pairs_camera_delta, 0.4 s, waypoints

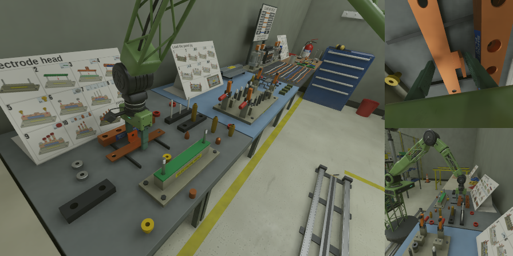R -199 51 667, -12 83 55, -78 -42 46, 68. Base. Camera 446, 12 -83 -55

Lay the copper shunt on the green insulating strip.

grip=-54 | base forward=+0 left=+0 turn_left=+0.0
